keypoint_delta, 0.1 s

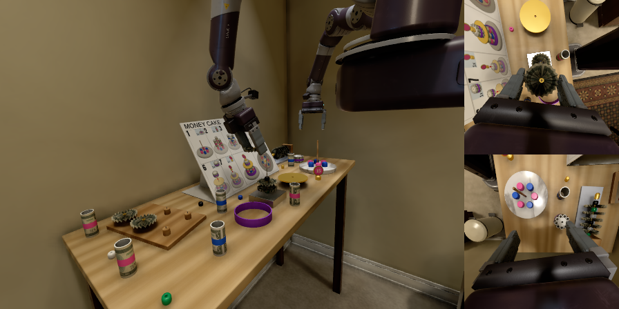R 387 111 1028, -13 97 -20, -85 -1 52, 94. L 58 116 610, 38 90 22, 51 -1 -86, 65. Base. Camera 1097, -1 21 98, 100 7 0

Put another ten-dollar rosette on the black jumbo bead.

R500500500 L512502507498499503503499496 B500500500
